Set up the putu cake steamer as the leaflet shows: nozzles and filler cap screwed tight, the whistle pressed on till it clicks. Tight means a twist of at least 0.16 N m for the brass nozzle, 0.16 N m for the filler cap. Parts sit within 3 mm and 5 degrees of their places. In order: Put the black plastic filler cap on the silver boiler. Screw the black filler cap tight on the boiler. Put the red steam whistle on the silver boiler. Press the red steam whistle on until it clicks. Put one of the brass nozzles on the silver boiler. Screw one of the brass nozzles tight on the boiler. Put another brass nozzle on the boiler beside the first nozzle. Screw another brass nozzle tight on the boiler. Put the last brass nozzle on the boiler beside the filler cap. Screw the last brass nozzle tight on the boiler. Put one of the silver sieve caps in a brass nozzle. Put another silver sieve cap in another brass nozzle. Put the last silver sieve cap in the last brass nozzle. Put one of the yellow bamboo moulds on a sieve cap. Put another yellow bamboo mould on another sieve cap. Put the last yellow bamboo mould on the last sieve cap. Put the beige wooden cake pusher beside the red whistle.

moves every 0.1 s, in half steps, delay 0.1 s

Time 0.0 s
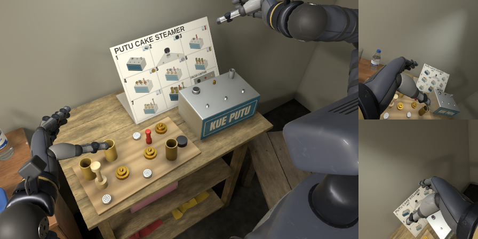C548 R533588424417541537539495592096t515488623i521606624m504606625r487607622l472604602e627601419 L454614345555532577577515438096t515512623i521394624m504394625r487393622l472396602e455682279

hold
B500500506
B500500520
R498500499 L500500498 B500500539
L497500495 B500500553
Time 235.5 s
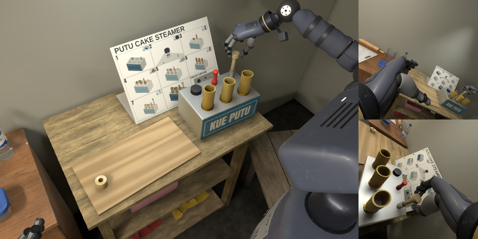C548 R554656472484598513401484502027t515525624i523567625m506567625r490543556l478542550e643632418 L462614287535532588590515458096t515512623i521394624m504394625r487393622l472396602e469683230

Rt500495500i500506500m500506500r500500503l500498504
Rr500499504l500499503
Rr500498507l501498506
R500498500r500499504l501499503
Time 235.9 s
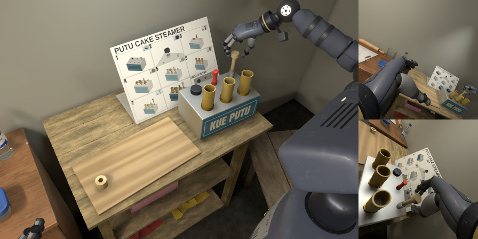C548 R554656472484598513401484502038t514520624i523573625m506573625r490542559l478540553e643632418 L462614287535532588590515458096t515512623i521394624m504394625r487393622l472396602e469683230

R500482500r500500504
R501460496502502500500r500500502l500500502
R504436483502512501500r500500502
R510422467502524501500r500500502
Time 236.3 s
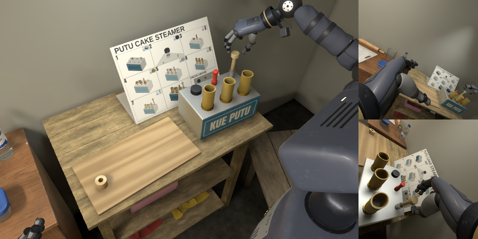C548 R554650471484598514401484503039t514520624i523574625m506573625r490541564l478539557e642632419 L462614287535532588590515458096t515512623i521394624m504394625r487393622l472396602e469683230

R520434440504532501500l501500502
R527456415506536501500r500499501
R528472413506536501500r500499501
R526484422505534503500e537512466
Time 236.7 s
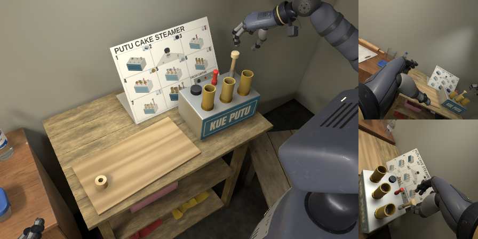C548 R559637457488597522405482527039t514520624i523574625m506573625r490541566l479539559e649633413 L462614287535532588589515458096t515512623i521394624m504394625r487393622l472396602e469683230

R517492442503532503500e523510474
R509494463503526503500e511504485
R506496482500514502500e504502493
R503500495
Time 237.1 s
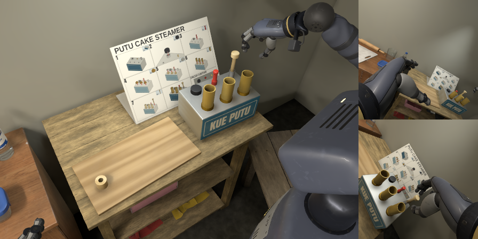C548 R562635446490596527414478546039t514520624i523574625m506573625r490540566l479539559e655634407 L462614287535532588590515458096t515512623i521394624m504394625r487393622l472396602e469683230

R500502500
hold
hold
hold
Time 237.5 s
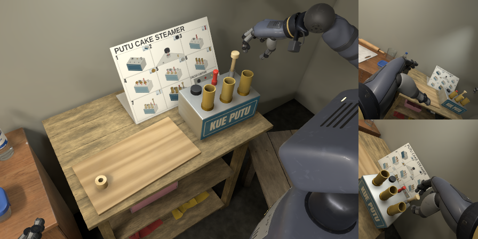C548 R562635446491596527414479546039t514520624i523574625m506573625r490540566l479539559e655635407 L462614287535532588590515458096t515512623i521394624m504394625r487393622l472396602e469683230

hold
hold
hold
hold
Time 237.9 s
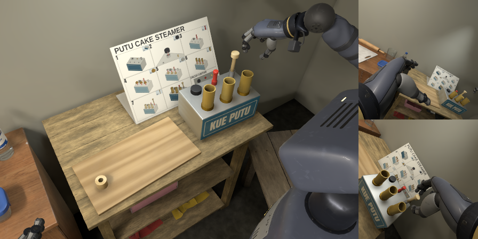C548 R562635446491596527414479546039t514520624i523574625m506573625r490540566l479539559e655635407 L462614287535532588590515458096t515512623i521394624m504394625r487393622l472396602e469683230

hold
hold
hold
hold
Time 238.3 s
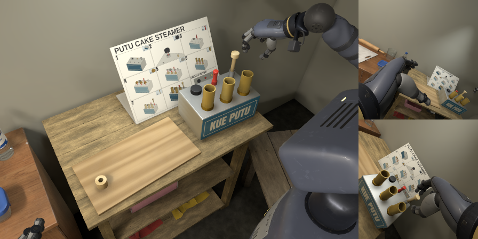C548 R562635446491596527414479546039t514520624i523574625m506573625r490540566l479539559e655635407 L462614287535532588590515458096t515512623i521394624m504394625r487393622l472396602e469683230

done
